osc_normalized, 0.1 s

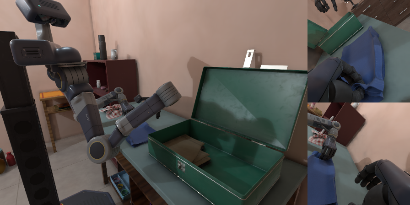R 398 -338 193, 22 41 -88, 42 78 47, 41, tips 15 19 124, 21 75 126, 4 75 125, -13 75 122, -28 77 110. L 425 31 18, 0 -26 -97, 1 97 -26, 0, tips 16 -45 121, 21 -59 125, 5 -59 124, -12 -56 122, -28 -57 109. Base. Camera -28 -923 450, 55 79 -28, 81 -58 -3

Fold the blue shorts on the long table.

[0.000, 0.000, 0.000, 0.000, 0.000, 0.000, 0.14, 0.000, 0.000, 0.000, 0.000, 0.000, 0.000, 0.000, 0.000, 0.000, 0.000, 0.000, 0.000, 0.000, 0.000, 0.000, 0.000, 0.000, 0.000, 0.000, 0.000, 0.000, 1.00, 0.001, -0.008, -0.003, -0.001, 0.012, -0.003, 0.000, 0.000, 0.000, 0.000, 0.011, 0.000, 0.000, 0.012, 0.000, 0.000, 0.000, 0.000]
